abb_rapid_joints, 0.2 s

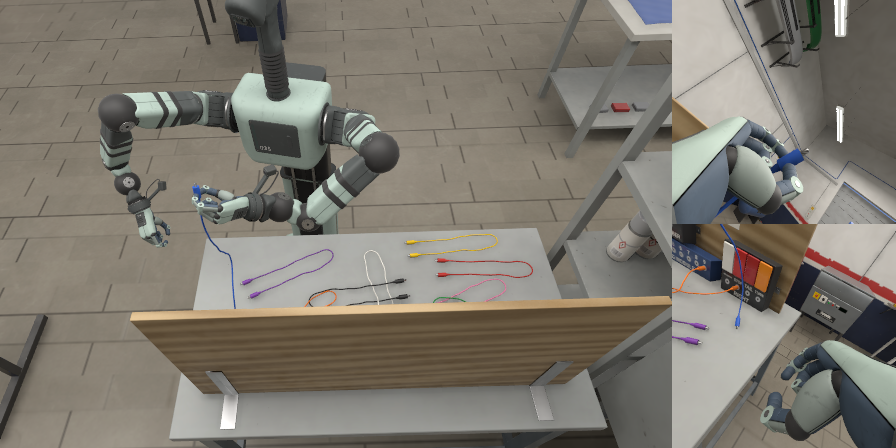R joints 128 18 -44 120 -68 -1 -40, 404 -291 153, -11 41 -90, 97 26 0, 10, tips 14 24 91, 15 55 92, 5 37 63, -9 34 56. L joints 127 26 38 110 -66 31 5, 509 -31 558, -3 -92 38, -94 -11 -33, 1, tips 14 -29 90, 15 -49 91, 5 -38 52, -9 -36 47. Torso joints 830. Base. Camera 1008 412 1247, -57 -16 -81, -23 97 -3
T_ROB_R: MoveAbsJ [128.4,17.8,-43.8,120.3,-67.5,-0.8,-39.9], vmax, fine, tool0;
T_ROB_R: g_MoveTo 9.7;
T_ROB_R: Set_thumb [14.4,23.5,90.8];
T_ROB_R: Set_index [14.8,55.1,91.7];
T_ROB_R: Set_middle [5.3,36.6,62.6];
T_ROB_R: Set_ring [-8.5,33.9,55.9];
T_ROB_L: MoveAbsJ [127.5,26.2,38.0,110.4,-65.5,31.4,4.6], vmax, fine, tool0;
T_ROB_L: g_MoveTo 1.5;
T_ROB_L: Set_thumb [13.8,-29.4,90.1];
T_ROB_L: Set_index [15.2,-49.4,91.2];
T_ROB_L: Set_middle [5.3,-37.6,52.5];
T_ROB_L: Set_ring [-8.6,-36.4,46.9];
Set_torso [830.0];
Set_base [0.0,0.0,0.0];

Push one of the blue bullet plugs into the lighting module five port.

T_ROB_R: MoveAbsJ [128.3,17.8,-43.8,120.2,-67.5,-0.8,-39.9], vmax, fine, tool0;
T_ROB_R: g_MoveTo 10.0;
T_ROB_R: Set_thumb [14.4,22.9,90.4];
T_ROB_R: Set_index [14.8,55.3,91.8];
T_ROB_R: Set_middle [5.3,36.4,63.1];
T_ROB_R: Set_ring [-8.5,33.8,56.3];
T_ROB_L: MoveAbsJ [131.7,34.7,29.9,122.4,-62.8,23.9,7.1], vmax, fine, tool0;
T_ROB_L: g_MoveTo 0.0;
T_ROB_L: Set_thumb [16.8,-46.7,79.1];
T_ROB_L: Set_index [19.2,-32.4,79.4];
T_ROB_L: Set_middle [5.3,-37.8,53.1];
T_ROB_L: Set_ring [-8.6,-36.5,46.8];
Set_base [-0.1,0.0,0.0];
